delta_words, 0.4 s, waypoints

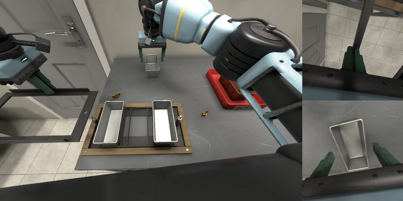R 4 282 474, 0 99 13, -100 0 -5, 92. L -337 245 230, 0 100 1, 2 1 -100, 4. Base. Head -6 53. Camera 363, 0 80 60, 100 0 0

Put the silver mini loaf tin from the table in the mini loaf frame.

R right 1 down 27 tipaway 0 L up 1 tipaway 0 close 3 B500500500 E501500
